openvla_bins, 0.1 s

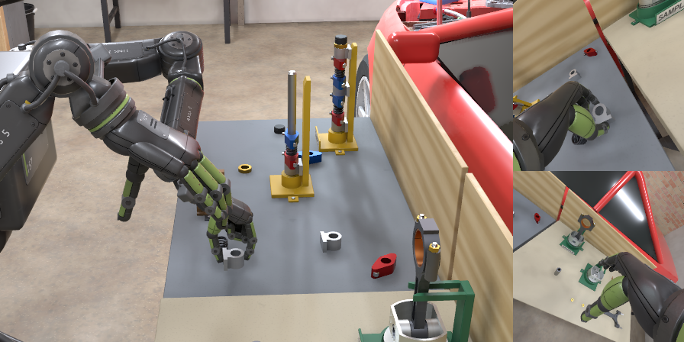R -101 49 865, 1 89 46, 100 -2 1, 96, tips 15 -12 123, 21 106 124, 4 106 125, -13 107 122, -28 104 102. L -44 162 1382, 3 94 33, -99 7 -11, 22, tips 15 -21 124, 15 -71 125, 6 -45 63, -10 -42 57, -22 -41 51. Base. Camera 816, -2 -89 -46

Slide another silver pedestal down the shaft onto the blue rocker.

128 128 128 128 128 128 255 128 128 128 128 128 128 128 128 128 128 128 128 128 128 128 128 127 127 129 112 121 17 128 128 128 128 128 128 128 128 128 128 128 128 128 128 128 128 128 128
